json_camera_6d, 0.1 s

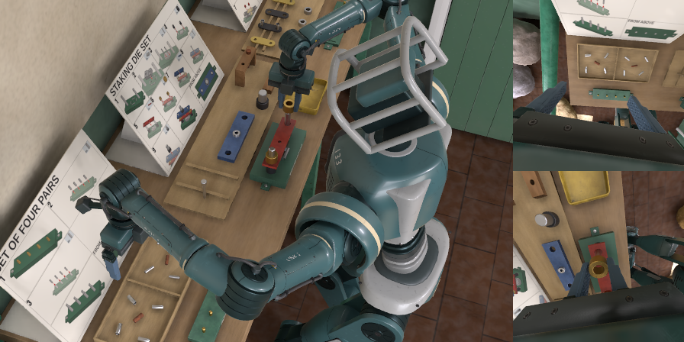R 87 -177 2048, -3 64 77, 95 26 -18, 30. L -256 166 1572, -2 63 77, 46 -68 57, 110. Base. Camera 1608, 2 -63 -77
{"right": {"position": [0.087, -0.177, 2.048], "rotation": [0.313, -0.721, 0.618, 0.949, 0.256, -0.182], "gripper": 0.030}, "left": {"position": [-0.256, 0.166, 1.572], "rotation": [-0.887, -0.370, 0.277, 0.462, -0.679, 0.571], "gripper": 0.110}, "base": [0.000, 0.000, 0.000]}

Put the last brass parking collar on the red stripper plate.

{"right": {"position": [0.086, -0.174, 2.052], "rotation": [0.313, -0.721, 0.618, 0.949, 0.257, -0.181], "gripper": 0.000}, "left": {"position": [-0.256, 0.166, 1.572], "rotation": [-0.887, -0.370, 0.277, 0.461, -0.679, 0.571], "gripper": 0.110}, "base": [0.000, 0.000, 0.000]}
